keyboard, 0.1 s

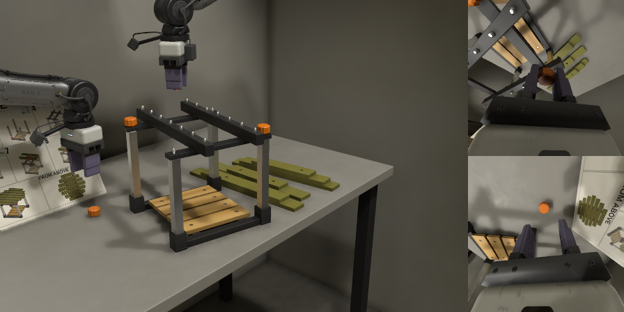R -352 452 1160, 0 100 -1, -77 1 64, 42. L -143 282 1290, 0 100 0, 20 0 98, 27. Base. Camera 1317, 0 35 94, 100 1 0

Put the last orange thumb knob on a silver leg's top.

R> d3 f15 L> d20 f6 w4 q4 x9
